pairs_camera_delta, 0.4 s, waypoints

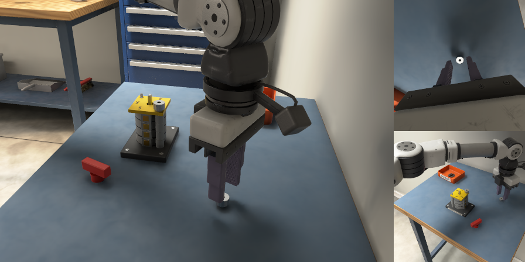R 38 73 451, -2 87 49, -56 39 -73, 34. Camera 322, 3 -87 -49

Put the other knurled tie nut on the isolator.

position x=-1 y=+20 z=+10 rotation rx=+0.0 ry=+0.1 rz=+0.0
